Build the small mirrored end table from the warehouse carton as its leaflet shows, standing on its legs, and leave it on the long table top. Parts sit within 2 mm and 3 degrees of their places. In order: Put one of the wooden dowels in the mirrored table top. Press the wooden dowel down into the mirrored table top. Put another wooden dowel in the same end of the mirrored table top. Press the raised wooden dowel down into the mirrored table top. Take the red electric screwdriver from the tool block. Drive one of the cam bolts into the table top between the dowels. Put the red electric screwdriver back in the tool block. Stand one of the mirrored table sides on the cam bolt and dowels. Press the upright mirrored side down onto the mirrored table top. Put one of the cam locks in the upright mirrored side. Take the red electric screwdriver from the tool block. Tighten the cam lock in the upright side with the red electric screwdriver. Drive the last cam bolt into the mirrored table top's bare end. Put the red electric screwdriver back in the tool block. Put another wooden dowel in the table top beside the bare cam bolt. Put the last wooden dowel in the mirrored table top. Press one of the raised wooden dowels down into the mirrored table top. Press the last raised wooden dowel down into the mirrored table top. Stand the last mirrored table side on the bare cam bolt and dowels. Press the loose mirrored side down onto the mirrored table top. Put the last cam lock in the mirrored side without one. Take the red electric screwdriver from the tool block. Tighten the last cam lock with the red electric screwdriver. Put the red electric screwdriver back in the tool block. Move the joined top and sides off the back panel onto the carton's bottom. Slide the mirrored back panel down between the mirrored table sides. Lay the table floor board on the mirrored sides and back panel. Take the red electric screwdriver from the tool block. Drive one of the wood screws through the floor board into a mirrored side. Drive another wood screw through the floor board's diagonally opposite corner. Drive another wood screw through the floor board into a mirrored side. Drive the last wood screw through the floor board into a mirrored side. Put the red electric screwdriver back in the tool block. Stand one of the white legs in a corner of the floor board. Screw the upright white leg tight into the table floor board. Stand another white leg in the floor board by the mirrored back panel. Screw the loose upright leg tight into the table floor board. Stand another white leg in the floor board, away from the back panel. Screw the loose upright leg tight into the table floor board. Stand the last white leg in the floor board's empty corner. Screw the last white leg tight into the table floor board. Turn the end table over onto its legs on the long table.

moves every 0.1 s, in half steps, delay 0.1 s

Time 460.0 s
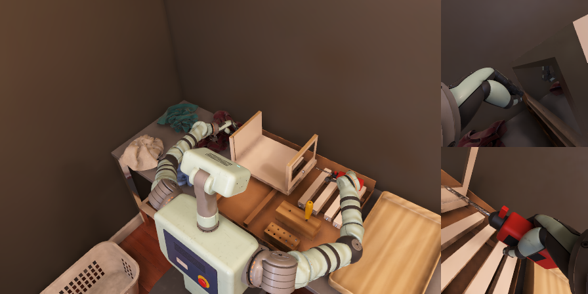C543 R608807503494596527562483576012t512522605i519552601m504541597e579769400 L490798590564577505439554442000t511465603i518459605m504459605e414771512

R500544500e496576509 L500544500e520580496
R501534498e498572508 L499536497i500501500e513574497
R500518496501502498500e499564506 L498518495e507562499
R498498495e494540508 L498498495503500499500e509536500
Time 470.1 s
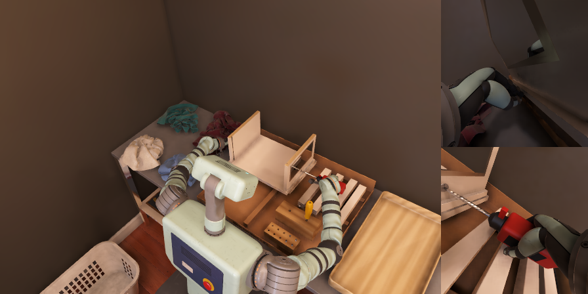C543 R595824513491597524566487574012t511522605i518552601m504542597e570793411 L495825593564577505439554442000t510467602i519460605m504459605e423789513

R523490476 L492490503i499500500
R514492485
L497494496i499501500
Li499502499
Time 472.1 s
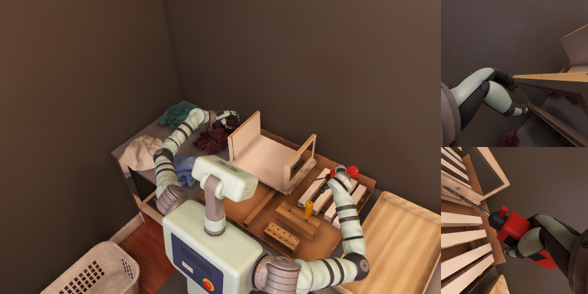C543 R600786495538588530509465593012t511522605i519552601m504542597e586783393 L488780591556583504426552456040t512487604i518435605m504435605e409766519

R451454473500466455500 L486394479512520512500
R440462477501466453500 L482394478513522515500t501499500e516436508
R429470481501466453500 L481394475514522516500
R419478484503468454500 L478396471516524517500
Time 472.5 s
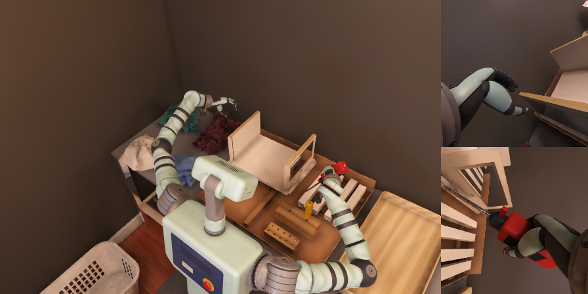C543 R589776490557570542473468591012t511522605i519552601m504542597e589780386 L484758588547588504415546473040t512487605i518435605m504435605e409753521

R409486486503468454500 L478398469517528520500
R402492487503470454500 L477400466519532521500
R398498490504472455500 L474402463522534524500
R402504491504474460500 L469410458524536528500
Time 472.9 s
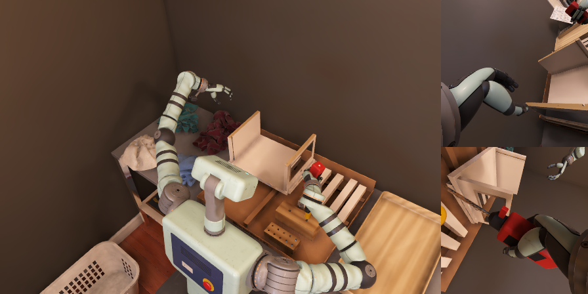C543 R569773488567547558444481580012t511522605i519552601m504542597e589781385 L479737581535593508406535499040t513487605i518435605m504435605e415739521

R411508490504476464500 L466418452524538528500
R436518490503482475500 L460440446522534524500
R459526493503488486500 L455468442519528521500
R479530496 L454508444511518514500
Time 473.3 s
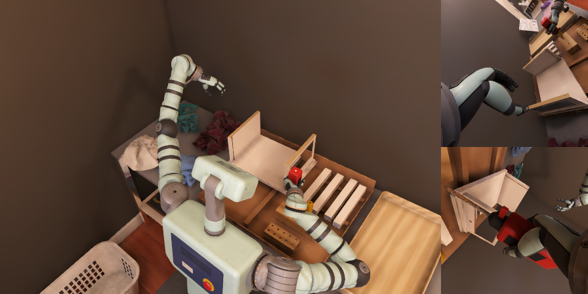C543 R553777487566528569429494570012t511522605i519552601m504542597e586786389 L470722572520596518405515528040t513487605i518435605m504435605e421726519

R494532499 L456544449504510506500
R498526499 L467568459e410540480
R499514497 L478576469497502501500
R500504496 L487562478
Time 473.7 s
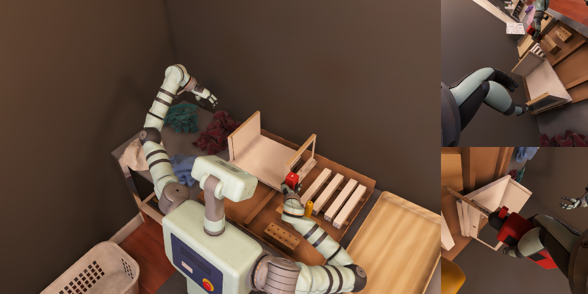C543 R551783487565527571428495569012t511522605i519552601m504542597e584791387 L461732563517596521407509535040t513487605i518435605m504435605e402732516

L494542486
L498522490
hold
hold
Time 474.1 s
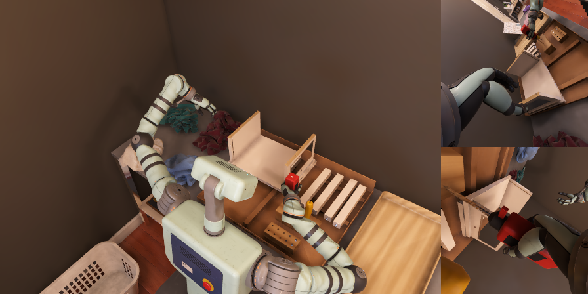C543 R551784487565527571428495569012t511522605i519552601m504542597e584791386 L460741560517597520407509535040t513487605i518435605m504435605e394735512

hold
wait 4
L500498496
hold
hold
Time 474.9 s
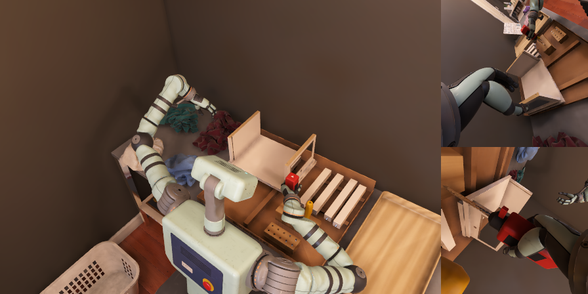C543 R551784487565527571428495569012t511522605i519552601m504542597e584791386 L460741560517597520407509535040t513487605i518435605m504435605e394735512

L499496497
hold
R501500498
R501504498
R502504496
R502504496
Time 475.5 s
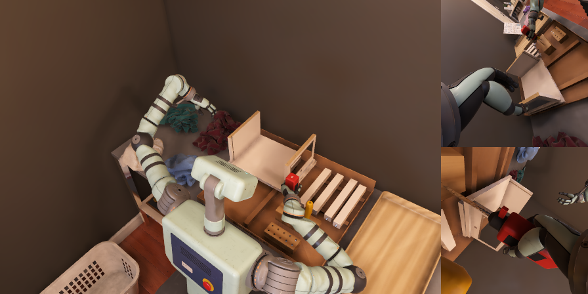C543 R551785487565527570428495569012t511522605i519552601m504542597e583792386 L460741561517597520407509535040t513487605i518435605m504435605e394735512

R501510498
R499514497
R500512496
R500508496
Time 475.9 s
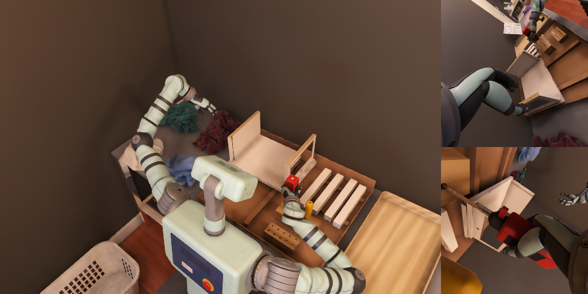C543 R551788487565527570428495569012t511522605i519552601m504542597e582794384 L460741561517597520407509535040t513487605i518435605m504435605e394735512

hold
R499498497
hold
hold
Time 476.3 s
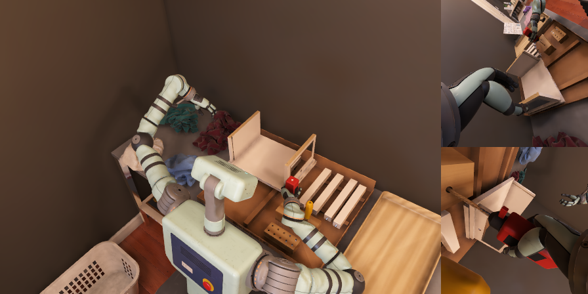C543 R551790487565527571428495569012t511522605i519552601m504542597e582794384 L460741561517597520407509535040t513487605i518435605m504435605e394735512

hold
R502508496
R502522496e497506492
R500534496e494512490
R500540496e488520488
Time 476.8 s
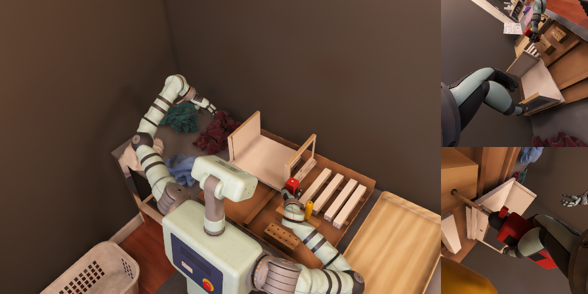C543 R552792487565527571428495569012t511522605i519552601m504542597e582795383 L460741561517597520407509535040t513487605i518435605m504435605e394735512

R499536497e487518489
R499528497e491512491
R499518497e496508496
R499510497e496504498
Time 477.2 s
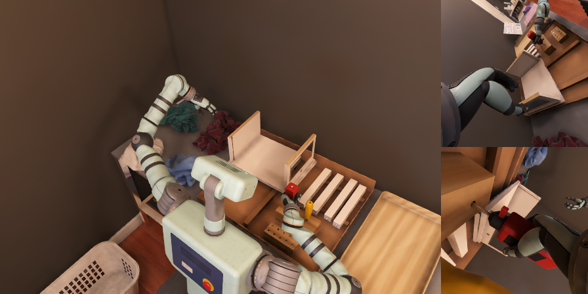C543 R552801487565527570428495569012t512522605i519552601m504542597e579799380 L460741561517597520407509535040t513487605i518435605m504435605e394735512

hold
hold
hold
hold
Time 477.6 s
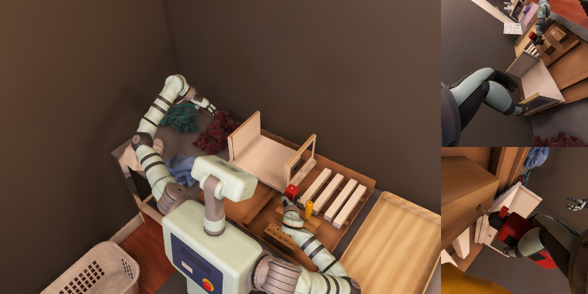C543 R551803487565527570428495569012t512522605i519552601m504542597e579800380 L460741561517597520407509535040t513487605i518435605m504435605e394735512

hold
Rt501514498i499488496m501494497
Rt499500500i500499500m500499500
Rt500499500i500501500m500501500
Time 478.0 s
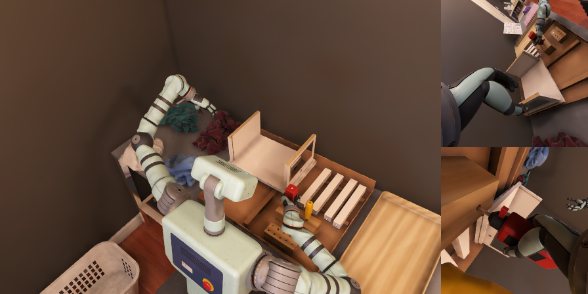C543 R551803487565528570428495569012t511522605i519552602m503542597e579800380 L460741561517597520407509535040t513487605i518435605m504435605e394735512

Rt500499500
Ri500500499m500501499
Rt500499500i500501500m500502500
R500496496t501492499i500510502m500514504
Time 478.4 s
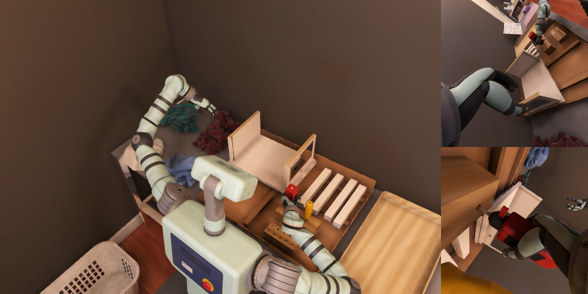C543 R551803487565527570428495569019t511519606i519556602m503544598e579800380 L460741561517597520407509535040t513487605i518435605m504435605e394735512

Rt501486498i499521503m499524506
Rt502480497i499529501m501532505
Rt501483499i499522501m501525503
Rt500491500i499509500m501513501
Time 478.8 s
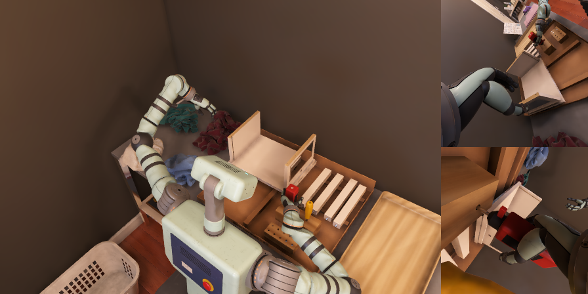C543 R551802487565528571428495569053t513506604i518576605m503567604e579800380 L460741560517597520407509535040t513487605i518435605m504435605e394735512

R501498498i500499500
Ri500495500m500501500
Rt500501500i500496500
hold
hold
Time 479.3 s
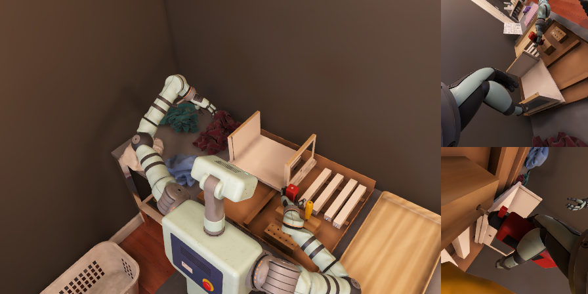C543 R552802487565528570428495569070t513498604i518581605m504580605e579800380 L460741561517597520407509535040t513487605i518435605m504435605e394735512

R496496494t500498500i500502500m500502500
R491492487t500494500i500505500m500506500
R484486479i500505500
R476480472
R469466467
